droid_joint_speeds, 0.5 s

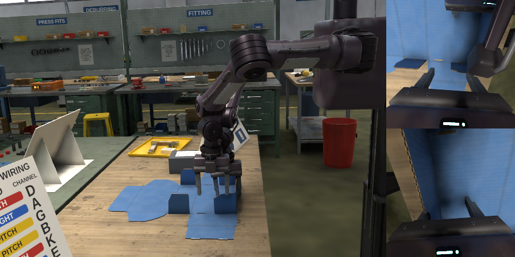R joints 83 2 -127 76 -53 6 76, 428 -7 17, -7 0 -100, 100 1 -7, 69. L joints 93 26 -124 91 -57 3 65, 469 139 86, -1 0 -100, -100 0 1, 79. Torso joints 898. Base. Camera 348 1326 575, 14 -96 -23, -99 -14 -5

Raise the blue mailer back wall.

[0.00, 0.00, 0.00, 0.00, 0.00, 0.00, 0.00, 0.36, 0.04, -0.22, 0.06, -0.60, -0.13, 0.35, -0.29, 0.27, 0.001, 0.000, 0.000, 0.000]
